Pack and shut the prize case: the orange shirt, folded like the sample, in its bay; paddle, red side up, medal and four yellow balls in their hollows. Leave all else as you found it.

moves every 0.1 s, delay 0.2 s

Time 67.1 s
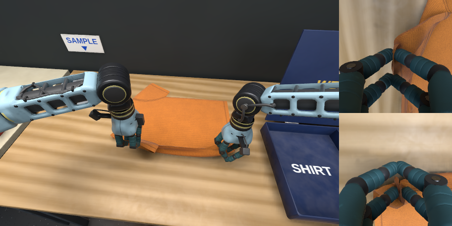C549 R549628314498599483401500510000t519497631i519506633m481515630r481498630e602539279 L471611317500600500510500600000t519505630i519492632m481491631r481500628e399562293 E506549

R497510480 L499509480
R496513482 L498510480
R495514485 L498511481
R495514489 L498511482
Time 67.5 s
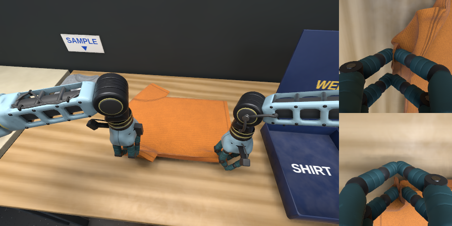C549 R548630308498599483400500510000t519497631i519506633m481515630r481498630e604539278 L471614311500600500510500600000t519505630i519492632m481491631r481500628e397563291 E506549

R494512493 L499511484
R494511496 L499510486
R494508498 L499508489
R495507499 L499506491
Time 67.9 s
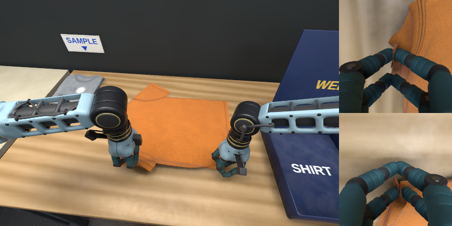C549 R547635304498599483400500510000t519497631i519506633m481515630r481498630e603541279 L470618306500600500510500600000t519505630i519492632m481491631r481500628e396565289 E506549

R496504499
hold
hold
L500500499
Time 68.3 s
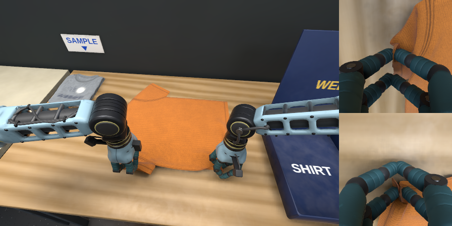C549 R545637304498599483401500510000t519497631i519506633m481515630r481498630e602542281 L470620303500600500510500600000t519505630i519492632m481491631r481500628e395566289 E506549

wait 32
R500501499t500528480i500457463m500463475r500534470
R500503499t500511491i500474481m500478488r500517486
R501503499t500482500i500509497m500505500r500485500
R503502499t500467500i500531498m500522501r500465501
R504501499i500533500m500527502r500463501
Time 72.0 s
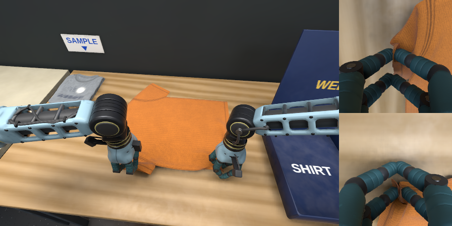C549 R545638304498599483401500510000t519493630i519505631m481514629r481495629e602542281 L470620303500600500510500600000t519505630i519492632m481491631r481500628e395566289 E506549

R505500499t500481500m500527501r500469500
R505500498m500520499r500478498
R505500499t500497500m500514499r500489499
R504500499r500501500e505506497
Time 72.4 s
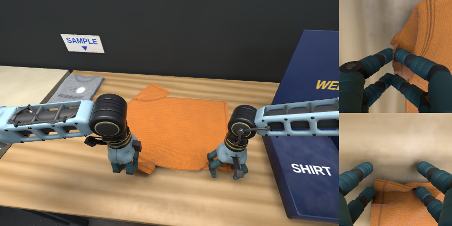C549 R546638304498599483401500510057t519463631i519537631m481541631r481458630e603542280 L470620303500600500510500600000t519505630i519492632m481491631r481500628e395566289 E506549

R504500499m500503500r500507501e505509497
R504500498m500500501e506507496
R504500498m500497501e504504497
R505500498m500495501 Le499495501
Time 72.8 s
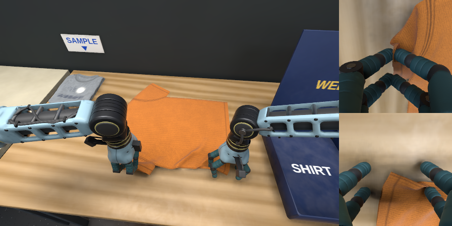C549 R548638304498599483401500510059t519462631i519538631m481548630r481460631e604544279 L470620303500600500510500600000t519505630i519492632m481491631r481500628e395566289 E506549

R505500499m500493501
R505500499m500492500r500501500
R504500499m500492500
R504500499m500493500
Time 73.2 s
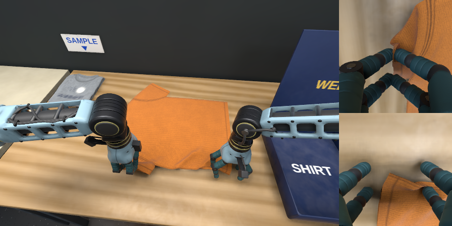C549 R549638304498599483400500510060t519462631i519538631m481543631r481461631e606544278 L470620303500600500510500600000t519505630i519492632m481491631r481500628e395565289 E506549

R504500499m500494500
R505500499
R505500499m500496500
R505500499
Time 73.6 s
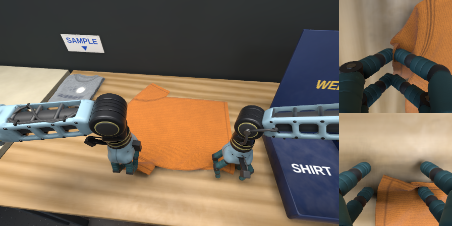C549 R550638304498599483400500510060t519462631i519538631m481538631r481462631e606544277 L470620303500600500510500600000t519505630i519492632m481491631r481500628e395565289 E506549

R504500498
hold
Rm500499501
hold
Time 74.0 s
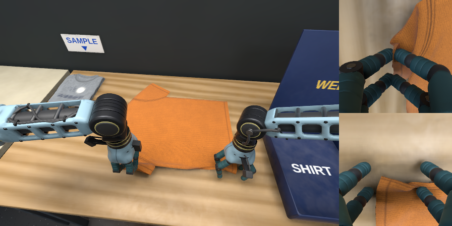C549 R552638304498599483401500510060t519462631i519538631m481537631r481462631e607544276 L470620303500600500510500600000t519505630i519492632m481491631r481500628e395565289 E506549

hold
hold
Rm500499500
Rm500500499
hold
hold
Rm500501500
hold
Rm500501501
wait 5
R500493499t500509500i500490500m500491500r500510500
R500487499500499500500t500512500i500488500m500488500r500512500
R500484499500497500500t500512500i500488500m500488500r500512500
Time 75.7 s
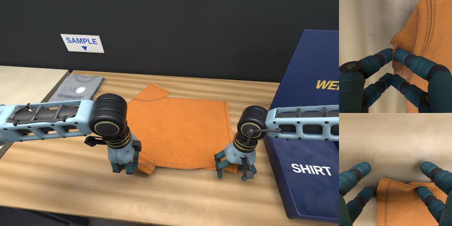C549 R552637304498599483401500510056t519464631i519536631m481536631r481463631e607544276 L470620303500600500510500600000t519505630i519492632m481491631r481500628e395565289 E506549

R500486499500494500500t500503499i500495499m500495499r500505499
R500490499501489500500t500513496i500480494m500480494r500520494
R500494500501485501500t500503499i500497499m500496499r500503499
R500495500502481502500t500512497i500483495m500482494r500517495
